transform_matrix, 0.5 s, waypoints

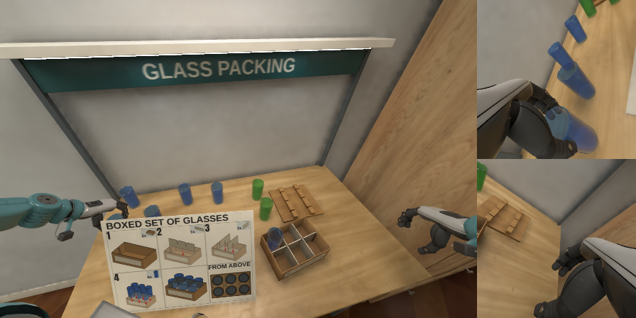R 466 -372 228, 0 0 -100, 98 17 0, 58, tips 15 10 124, 22 84 126, 4 83 125. L 309 559 110, 0 0 -100, -97 25 0, 47, tips 16 -15 124, 22 -78 125, 4 -78 125. Base. Camera 109 25 684, 75 22 -63, 28 -96 0
right matrix: -0.174 0.985 -0.001 0.466 0.985 0.174 0.002 -0.372 0.002 -0.001 -1.000 0.228; gripper: 0.058; thumb: 0.015 0.010 0.124; index: 0.022 0.084 0.126; middle: 0.004 0.083 0.125
left matrix: -0.247 -0.969 0.004 0.309 -0.969 0.247 0.005 0.559 -0.006 -0.003 -1.000 0.110; gripper: 0.047; thumb: 0.016 -0.015 0.124; index: 0.022 -0.078 0.125; middle: 0.004 -0.078 0.125
base: 0.000 0.000 0.000

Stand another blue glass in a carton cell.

right matrix: -0.174 0.985 -0.001 0.466 0.985 0.174 0.002 -0.373 0.002 -0.001 -1.000 0.228
left matrix: -0.246 -0.969 0.004 0.313 -0.969 0.246 0.004 0.549 -0.004 -0.003 -1.000 0.222; gripper: 0.033; thumb: 0.016 -0.028 0.122; index: 0.021 -0.069 0.124; middle: 0.004 -0.072 0.124
